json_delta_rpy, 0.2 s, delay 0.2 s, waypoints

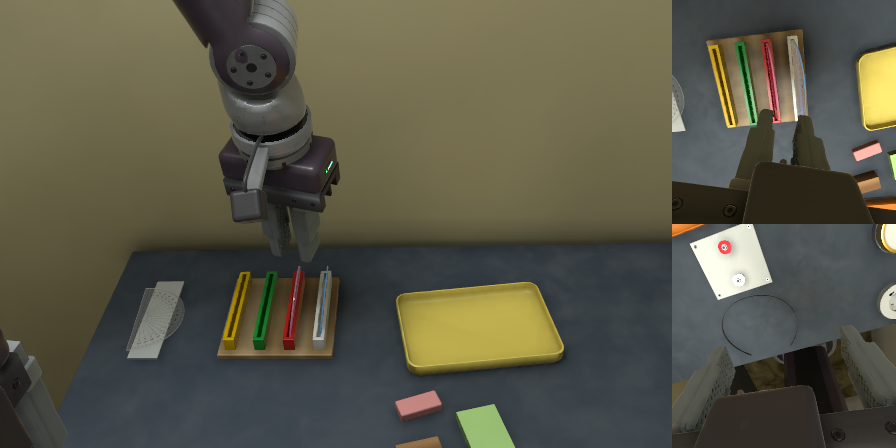R 413 31 256, 0 0 -100, 0 -100 0, 94. L 446 432 128, 0 14 -99, 99 -17 -3, 20. Camera 617 -87 552, -19 78 -60, 98 19 -7

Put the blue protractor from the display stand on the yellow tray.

{"right": {"position": {"x": 0.1, "y": 0.5, "z": -0.2}}, "left": {"position": {"x": 13.5, "y": 8.7, "z": -32.0}, "rotation": {"roll": 1.3, "pitch": -1.3, "yaw": 15.5}}}
